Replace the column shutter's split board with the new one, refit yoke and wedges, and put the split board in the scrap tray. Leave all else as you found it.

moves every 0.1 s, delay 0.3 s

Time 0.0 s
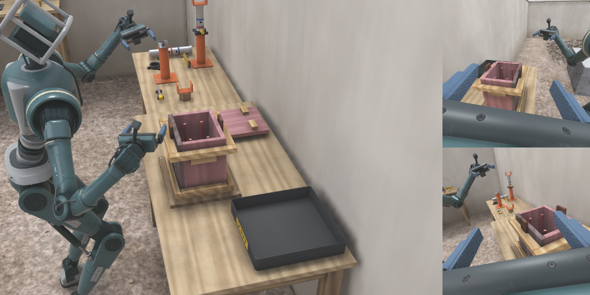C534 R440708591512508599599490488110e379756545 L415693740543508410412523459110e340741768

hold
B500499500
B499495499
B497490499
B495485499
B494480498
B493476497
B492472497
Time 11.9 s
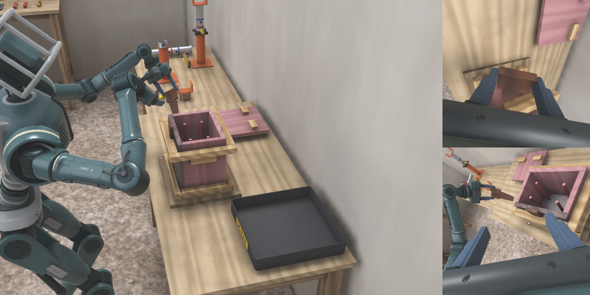C534 R441694621528561574569541440085e442698521 L442749727546588491589455509053e353738708

R497526526492515491500 L474539506487488506500
R498528524494514489500 L475541505487488506500
R500531522495513488500 L475541504488488506500
R502533520496512486500 L475542504488487505500
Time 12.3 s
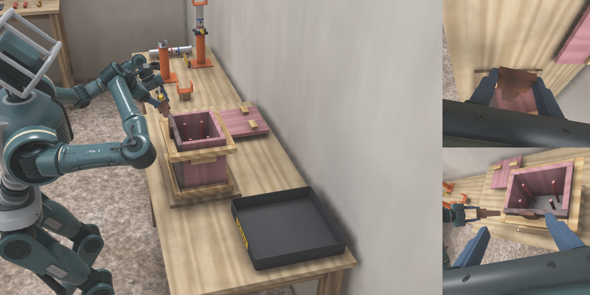C534 R438705635551567554553525419085e443691542 L429768731541589479588468536053e345745708

R503535518496511485500e491499538 L476543503487487505500
R504539514496511485500e487490537 L479543502487488506500
R506542511496511486500e484484536 L483542501488488506500
R507537506497510491500e484488531 L488535500490490504500
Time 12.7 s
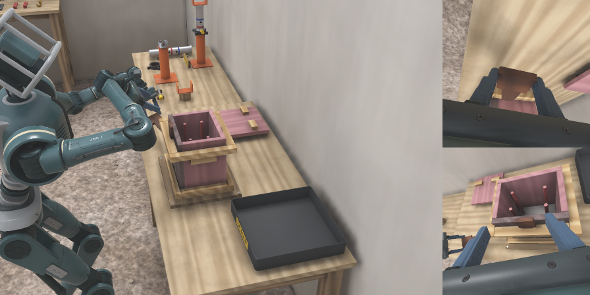C534 R439717643570559540542512410085e440691560 L420784733539588471582482555053e337751705

R505529501498508496500e488494522 L493525500492493503500
R503518498499505499500e494498511 L498513500496496502500
hold
hold
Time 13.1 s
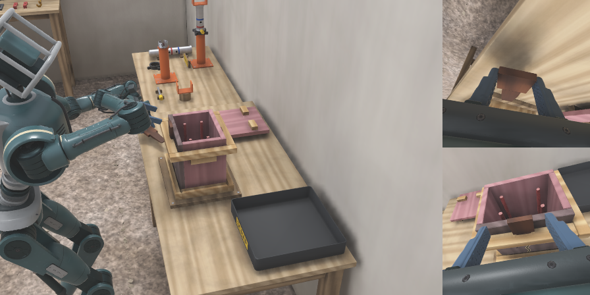C534 R441735647585547524527500404085e433686573 L413802733538584462572499570053e337754703

R499500500
R500501500500500500485
R504506502 L501504500500500499500
R509513505499499501500 L503509500500500498500
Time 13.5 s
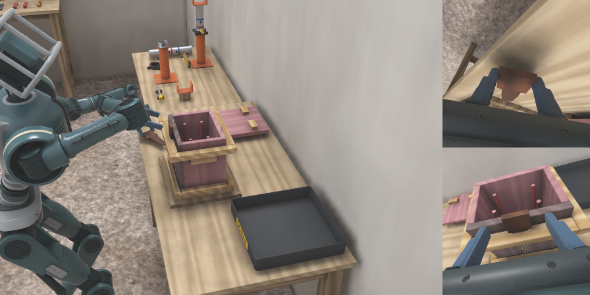C534 R442737647585547523525500403085e433686574 L413803733538584462571500571053e337754703

R513516506 L504512500
R516514505 L504511501500501498500
R516511504 L502507501
R515508504
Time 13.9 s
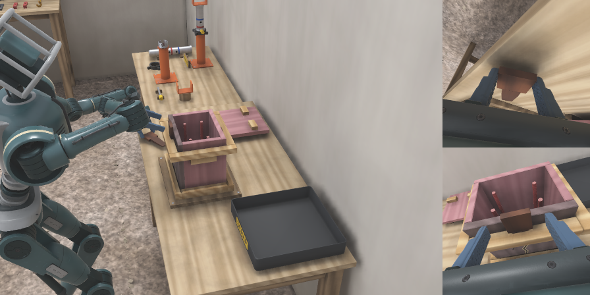C534 R445741648585548523526499403079e433689575 L414806733540583461571499571053e339754702

R509505503
hold
R500500500
R500500500500500500460 L500500500500500500522
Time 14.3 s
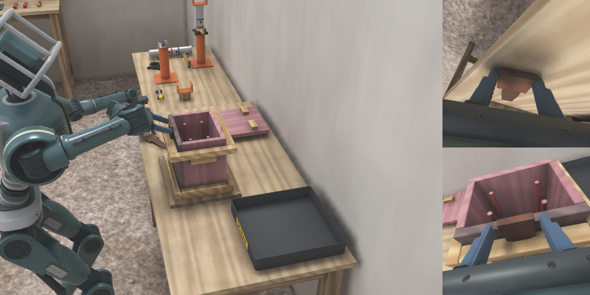C534 R451745650585548523526500403070e434691574 L415808734540583461571498570053e340754702

R500500500500500500460
R500500500500500500460
R500500500500500500460
R500500500500500500490
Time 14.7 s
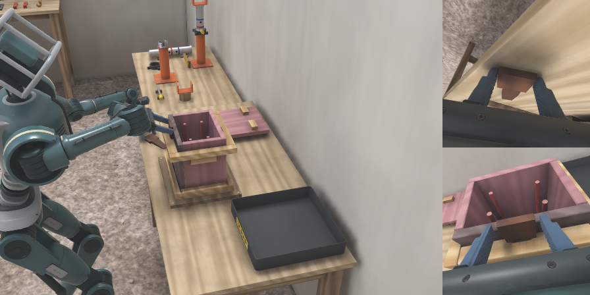C534 R451745650585548523526500403061e434691574 L415808734540583461571498570064e340754702

R500500500500500500490
R500499500500500500490
R500489500 L500492500502499499500
R500475500 L501480499504499498500
R499461499 L503473493509498496500
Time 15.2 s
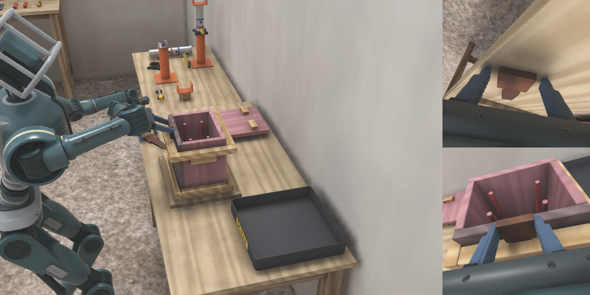C534 R451745650585548523526500404053e434691574 L415808734540583461571498570075e340754702

R500453499e497472491 L505471484514497495500e471513492
R500460494500501504500 L506472474517497495500e471514489
R500474486500503510500 L507473468517497496500e475512489
R501492474499504514500 L507474465517496496500
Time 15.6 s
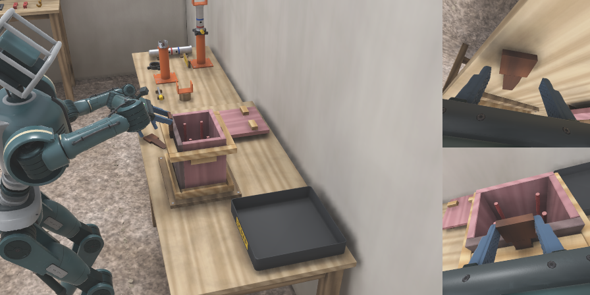C534 R451730650585548523526500404053e433683571 L416798730545585474569485571075e330758700

R501504464498505517500 L506474463517496495500
R502511457499506517500 L505475461517496495500
R503515454499506518500 L505476461517496495480
R503517453498506518500 L505476461517497494500e500511486
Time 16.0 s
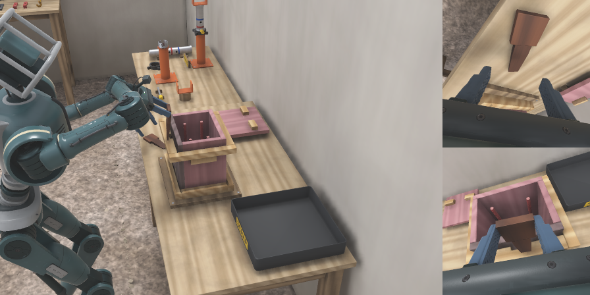C534 R451724640575563518521503402053e437680560 L419787715552586499563463568075e321762696

R503518453498506518500 L504476461517497492500
R503521454499506517500 L504477461516498491500
R503523455499506517500 L506477461515498490500
R504525458499506518500 L507478461515499489500
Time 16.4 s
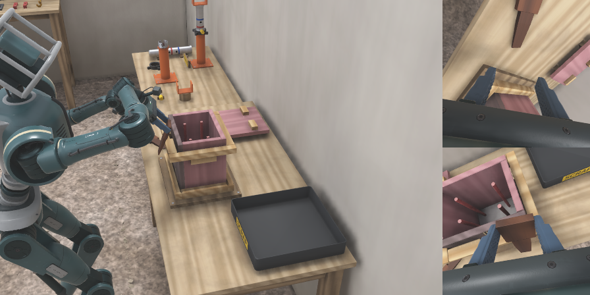C534 R452731619557581510511505401053e442685542 L420776698559577524555440559055e320767690

R504527460500506518500e497517461 L508479462515500488500
R504531464501507517500e495517464 L510481462514501487500
R503534468501507517500 L512482463513503486500
R504536474501507517500 L514483464512504486500
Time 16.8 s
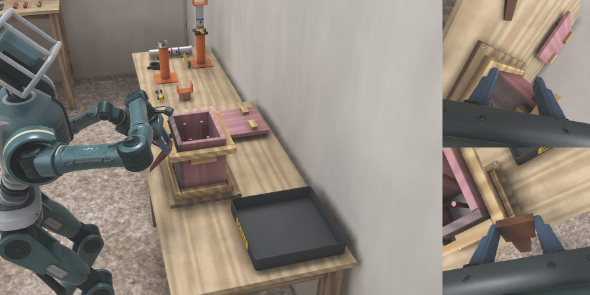C534 R454742601534594505501505400053e442692523 L423767681570559540542421544055e323771682

R504538480502508516500 L515485465512504486500
R503542485502508516500 L517487466512505486500
R502544490503508516500 L520489466512506486500
R501546495503508516500 L523491468512505487500
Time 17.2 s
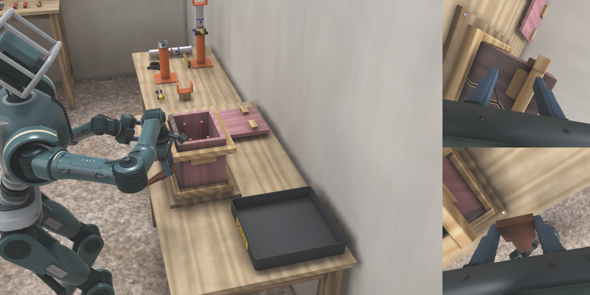C534 R455760588507600505486506401053e440701512 L430759663583532545523406524055e327776674

R501547499503509515500 L524494470512504487500
R500547502504509515500 L522496476510504489500
R499547503504508515500 L517499483508502493500
R499546503504508516500e500523513 L510500491505501496500
